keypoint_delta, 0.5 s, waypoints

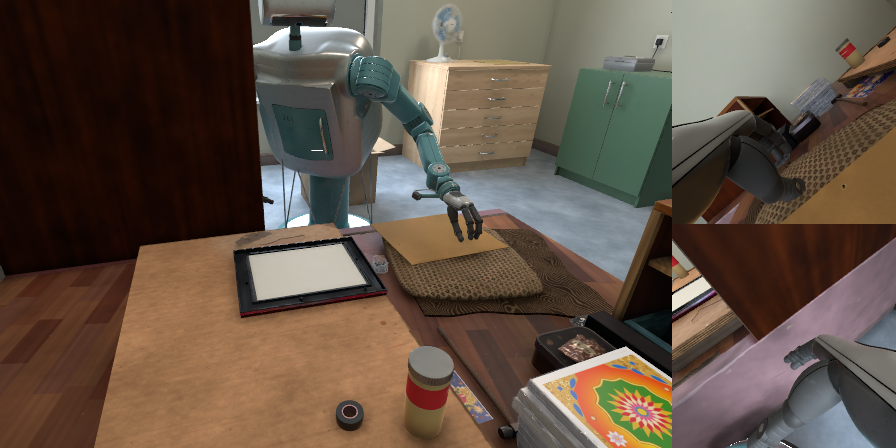R -250 586 1287, 82 54 -19, -45 40 -80, 96, tips 15 -12 123, 21 106 124, 4 106 125. L 368 513 995, 18 83 -52, -28 55 79, 37, tips 15 -21 124, 21 -73 125, 4 -74 125. Camera 616, 1 44 90, 100 -2 0

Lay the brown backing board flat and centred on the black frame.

R500500500 L497500518498502500499496493t500500500i500500500m500501500
